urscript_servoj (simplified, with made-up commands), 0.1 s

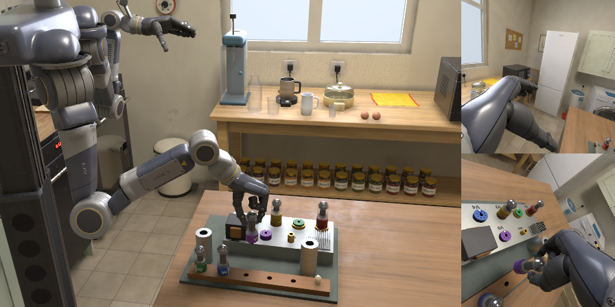R joints 57 17 -51 105 14 -78 -16, 487 -284 171, 3 -17 -98, 98 19 0, 14, tips 15 25 124, 16 64 126, 7 45 63, -10 43 56, -22 42 51. L joints 82 39 -14 133 84 -92 42, 365 307 512, 58 -60 -55, -81 -44 -38, 96, tips 15 12 123, 21 -106 124, 4 -106 125, -13 -107 122, -28 -104 102. Torso joints 750. Base. Camera 281 -1220 797, 15 89 -42, 99 -17 -2
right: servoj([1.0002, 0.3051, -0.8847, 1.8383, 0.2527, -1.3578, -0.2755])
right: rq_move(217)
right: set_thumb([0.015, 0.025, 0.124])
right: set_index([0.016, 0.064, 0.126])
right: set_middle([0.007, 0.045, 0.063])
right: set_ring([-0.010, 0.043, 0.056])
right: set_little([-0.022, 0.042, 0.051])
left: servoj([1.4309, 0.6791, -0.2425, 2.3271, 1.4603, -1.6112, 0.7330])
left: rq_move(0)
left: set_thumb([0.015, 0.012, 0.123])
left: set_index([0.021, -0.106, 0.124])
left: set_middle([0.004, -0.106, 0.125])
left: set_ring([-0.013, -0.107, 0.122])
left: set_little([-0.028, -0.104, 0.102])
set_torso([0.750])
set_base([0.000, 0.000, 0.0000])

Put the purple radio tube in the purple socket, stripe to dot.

right: servoj([1.0148, 0.3471, -0.8900, 1.8079, 0.3920, -1.3530, -0.4203])
right: rq_move(255)
right: set_thumb([0.016, 0.036, 0.121])
right: set_index([0.017, 0.053, 0.122])
right: set_middle([0.007, 0.044, 0.063])
right: set_ring([-0.010, 0.042, 0.056])
right: set_little([-0.021, 0.042, 0.051])
left: servoj([1.4312, 0.6777, -0.2427, 2.3272, 1.4599, -1.6112, 0.7316])
